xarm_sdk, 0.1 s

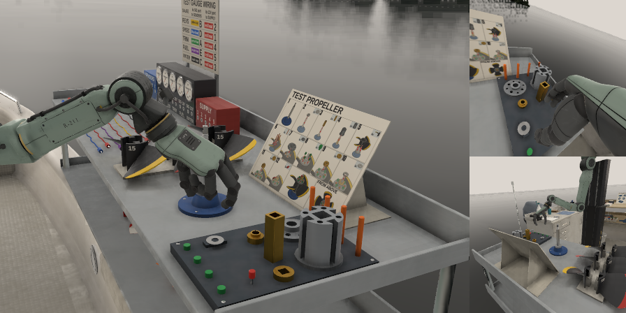R 600 -128 1045, 16 26 -95, 80 -60 -3, 65, tips 19 16 149, 30 101 150, 8 100 150, -13 48 80. Base. Camera 424 -1087 1466, 22 92 -33, 97 -23 1
arm.set_servo_cartesian([599.8, -128.2, 1044.7, -178.2, -17.4, 52.6])
arm.set_gripper_position(482)
arm.move_thumb(19.5, 16.0, 148.8)
arm.move_index(30.4, 101.0, 150.3)
arm.move_middle(8.1, 99.8, 150.0)
arm.move_ring(-13.1, 48.1, 79.5)
base.move(0.0, 0.0, 0.0)

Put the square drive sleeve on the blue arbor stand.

arm.set_servo_cartesian([628.6, -137.5, 1048.4, -178.5, -13.6, 46.6])
arm.set_gripper_position(372)
arm.move_thumb(19.5, 20.9, 148.8)
arm.move_index(30.4, 90.5, 150.3)
arm.move_middle(8.1, 92.2, 150.0)
